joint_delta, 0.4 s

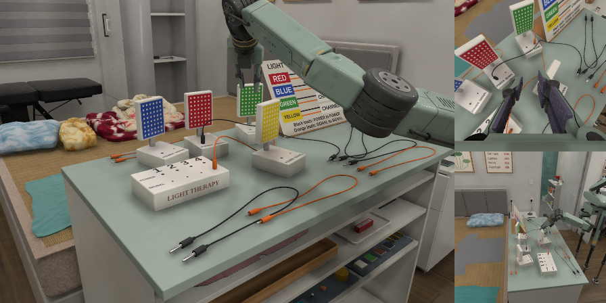R joints -70 102 66 64 60 90 43, 798 253 1095, 41 -46 -79, -74 -68 1, 29. Torso joints 619. Base. Camera 51 897 1272, 74 -57 -36, -61 -80 1

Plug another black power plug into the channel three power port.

R501551512641477532438500 B500500500
